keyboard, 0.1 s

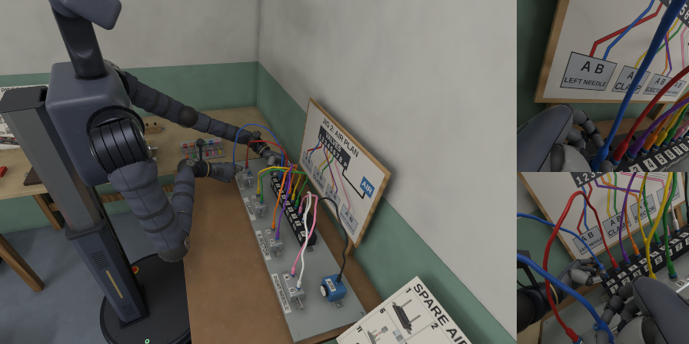R -70 712 913, 35 47 81, 92 0 -39, 1, tips 17 35 107, 19 56 108, 6 45 62, -10 43 55, -22 42 51. L 129 755 904, 12 48 -87, -99 8 -9, 7, tips 19 -31 106, 18 -62 108, 7 -45 63, -10 -43 56, -22 -42 51. Base. Camera 843, 3 63 78, 100 -4 0

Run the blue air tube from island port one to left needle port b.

R> x1 L> a1 r5 w9 z3 thumb 0 1 0 ring 0 1 4 little 1 1 4
